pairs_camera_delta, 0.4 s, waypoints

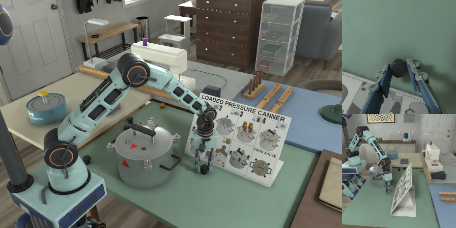R 145 230 1315, 4 85 53, -100 5 -1, 34. Base. Camera 1692, -4 -85 -53

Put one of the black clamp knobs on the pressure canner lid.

position x=-12 y=-66 z=-35 rotation rx=-1.2 ry=-21.7 rz=-13.4 grip=-10 | base forward=+0 left=+0 turn_left=+0.0
